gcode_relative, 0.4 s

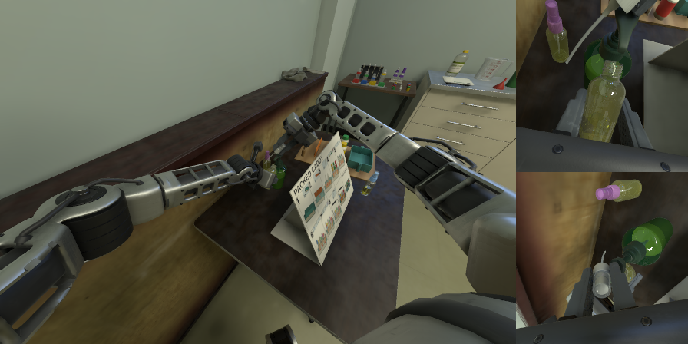R 581 -266 185, 23 60 -77, -27 -71 -64, 21. L 544 -219 91, 39 -62 -68, -83 -55 3, 38. Base. Head -19 41. Camera 119 -27 527, 71 -25 -66, -33 -95 0

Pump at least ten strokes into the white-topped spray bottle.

T1 G91 G1 X-0.7 Y-2.2 Z-33.8 A0.0 B0.0 C0.0 S0.0
T2 G91 G1 X0.0 Y0.0 Z0.0 A0.0 B0.0 C0.0 S0.0
